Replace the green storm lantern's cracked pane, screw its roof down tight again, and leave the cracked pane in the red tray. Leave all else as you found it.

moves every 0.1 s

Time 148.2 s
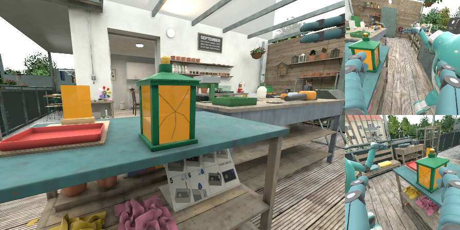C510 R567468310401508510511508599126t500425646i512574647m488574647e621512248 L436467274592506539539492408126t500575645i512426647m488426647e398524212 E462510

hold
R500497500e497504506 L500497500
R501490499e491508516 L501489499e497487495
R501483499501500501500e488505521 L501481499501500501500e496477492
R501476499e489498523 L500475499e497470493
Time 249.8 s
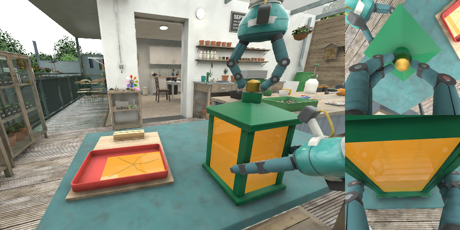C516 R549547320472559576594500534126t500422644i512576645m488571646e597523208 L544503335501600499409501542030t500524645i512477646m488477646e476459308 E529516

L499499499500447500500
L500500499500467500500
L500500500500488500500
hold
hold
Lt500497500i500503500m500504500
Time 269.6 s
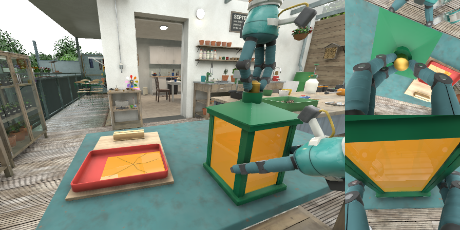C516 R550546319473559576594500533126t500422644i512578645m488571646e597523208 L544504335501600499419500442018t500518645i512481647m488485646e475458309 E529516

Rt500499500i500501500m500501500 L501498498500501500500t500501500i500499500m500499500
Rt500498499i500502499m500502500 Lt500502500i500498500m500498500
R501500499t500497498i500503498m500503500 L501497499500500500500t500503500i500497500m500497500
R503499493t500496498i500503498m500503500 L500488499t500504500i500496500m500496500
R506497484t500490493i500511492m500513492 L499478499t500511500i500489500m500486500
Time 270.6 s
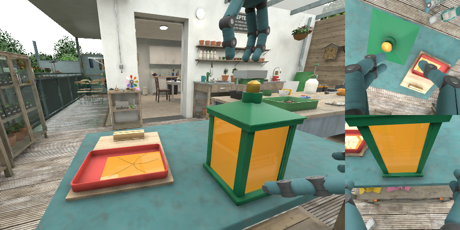C516 R557540300473559576594500534126t500406632i512593634m488592635e606519192 L532487331501600500418501442059t500539645i512463647m488462647e465450311 E529516

R509481474 L472490491e468486506
R505489484 L484495494
hold
hold
hold
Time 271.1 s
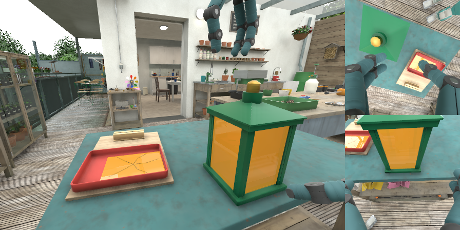C516 R558535295473559576594501534126t500406632i512593634m488592635e609516185 L526485328501600500418501442059t500539645i512462647m488462647e456446313 E529516

L500500500
hold
hold
hold
hold
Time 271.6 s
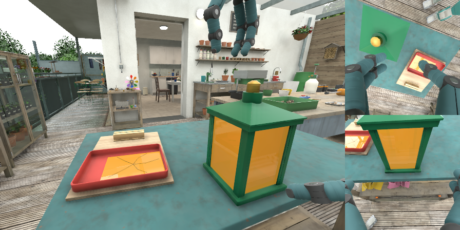C516 R558535295473559576594501534126t500406632i512593634m488592635e609516185 L526485329501600499418500442059t500539645i512462647m488462647e456446313 E529516

hold
hold
hold
hold
hold
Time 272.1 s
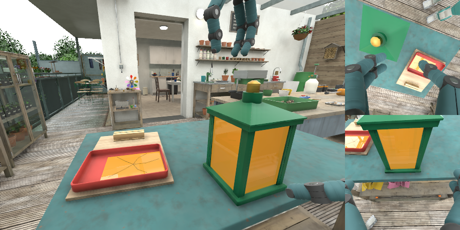C516 R558535295473559576594501534126t500406632i512593634m488592635e609516186 L526485329501600499418500442059t500539645i512462647m488462647e456446313 E529516

done
